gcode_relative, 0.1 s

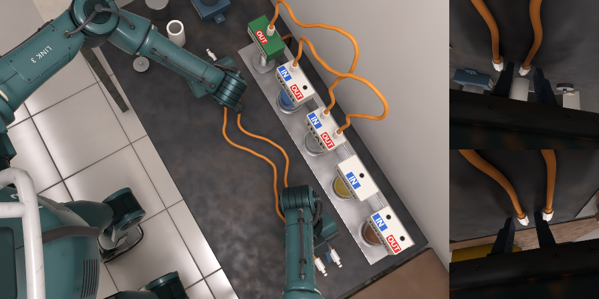R 501 -247 20, 0 -63 -78, 100 1 -1, 32. L 496 287 21, -2 64 -77, -100 -1 2, 32. Base. Camera 320 -148 1140, 11 20 -97, 87 -50 0

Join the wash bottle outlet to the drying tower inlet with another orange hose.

T1 G91 G1 X0.1 Y-0.2 Z-1.6
T2 G91 G1 X-0.4 Y0.2 Z-0.9
